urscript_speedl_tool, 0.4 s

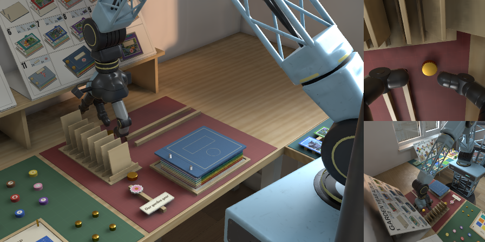R -190 719 1195, 0 100 0, -58 0 82, 38, tips 0 -33 158, 30 123 158, 0 28 160, -30 125 157. Camera 747, 0 50 86, 100 0 0

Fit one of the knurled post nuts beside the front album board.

speedl(in_tool([0.002, 0.019, 0.004, 0.00, 0.00, 0.00]), a=5)
rq_move(193)
set_thumb([0.000, 0.002, 0.001])
set_index([0.000, 0.000, 0.000])
set_middle([0.000, 0.000, 0.000])
set_ring([0.000, 0.000, 0.000])
